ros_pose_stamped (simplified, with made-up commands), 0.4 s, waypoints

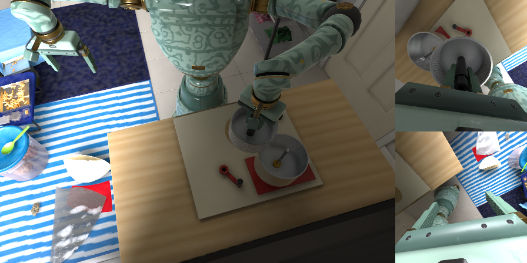R 405 -354 374, 0 0 -100, 0 -100 0, 110. L 530 200 312, -1 -1 -100, -56 -83 1, 25. Base. Camera 888 82 940, -45 -6 -89, -8 100 -3
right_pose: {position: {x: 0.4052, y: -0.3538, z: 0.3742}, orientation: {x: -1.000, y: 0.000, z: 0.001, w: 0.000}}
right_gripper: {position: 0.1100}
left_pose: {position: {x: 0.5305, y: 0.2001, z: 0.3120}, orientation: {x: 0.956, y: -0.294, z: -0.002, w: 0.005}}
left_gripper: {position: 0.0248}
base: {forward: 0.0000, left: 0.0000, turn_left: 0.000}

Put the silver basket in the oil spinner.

right_pose: {position: {x: 0.4050, y: -0.3537, z: 0.3744}, orientation: {x: -1.000, y: 0.000, z: 0.000, w: 0.000}}
left_pose: {position: {x: 0.5625, y: 0.2911, z: 0.3237}, orientation: {x: 0.971, y: -0.238, z: -0.001, w: 0.003}}
left_gripper: {position: 0.0167}
base: {forward: -0.0001, left: 0.0000, turn_left: 0.000}
